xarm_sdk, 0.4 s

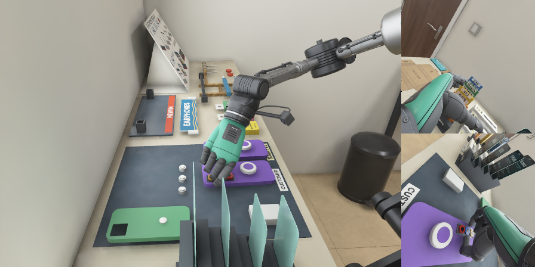R 536 -134 9, 32 -10 -94, 30 95 0, 13, tips 17 27 106, 17 66 107, 7 43 71, -10 41 62, -22 39 56. L 397 436 240, 76 -60 -24, -63 -78 -3, 96, tips 15 12 123, 21 -106 124, 4 -106 125, -13 -107 122, -28 -104 102. Base. Camera 592 375 431, -3 -86 -51, -100 5 -1
right.set_servo_cartesian([536.2, -134.3, 8.8, -179.9, 19.6, 162.6])
right.set_gripper_position(115)
right.move_thumb(17.5, 26.9, 106.4)
right.move_index(17.4, 66.5, 107.1)
right.move_middle(6.7, 43.3, 70.5)
right.move_ring(-10.2, 40.9, 62.2)
right.move_little(-21.6, 39.4, 56.4)
left.set_servo_cartesian([396.8, 436.4, 240.1, -172.7, -75.7, -45.9])
left.set_gripper_position(850)
left.move_thumb(15.0, 12.0, 123.1)
left.move_index(21.1, -105.6, 124.2)
left.move_middle(4.0, -106.2, 125.3)
left.move_ring(-12.6, -106.9, 121.5)
left.move_little(-28.1, -104.4, 102.2)
base.move(0.0, 0.0, 0.0)

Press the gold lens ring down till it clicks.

right.set_servo_cartesian([537.5, -134.3, 13.9, -179.6, 19.5, 162.7])
right.move_thumb(17.4, 26.9, 106.2)
right.move_index(17.5, 66.6, 108.1)
right.move_middle(6.7, 43.2, 72.9)
right.move_ring(-10.2, 39.9, 65.5)
right.move_little(-21.2, 39.0, 58.8)
left.set_servo_cartesian([396.7, 436.3, 240.0, -172.7, -75.7, -45.9])
base.move(-0.1, 0.0, 0.0)
